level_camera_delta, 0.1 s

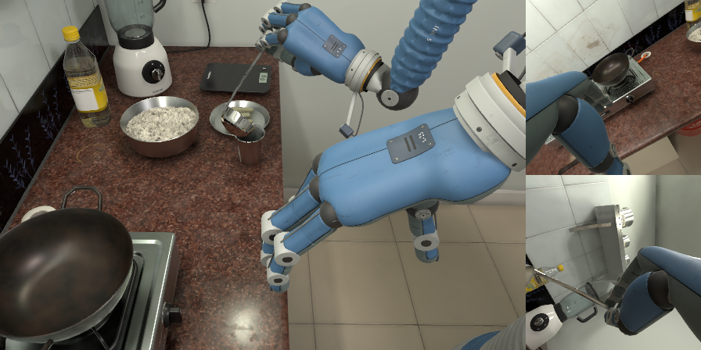R 15 462 928, -56 34 76, -59 -80 -9, 0, tips 26 59 197, 37 82 200, 7 84 198, -22 86 192. L 116 436 332, 0 100 0, 100 0 -1, 154, tips 27 17 196, 37 -167 198, 7 -168 200, -22 -169 194. Camera 749, 0 69 73, 100 -1 0

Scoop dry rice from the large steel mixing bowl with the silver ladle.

R517518512487510505500t501521493i499486494m501493497r500499499 L500500500500500500500
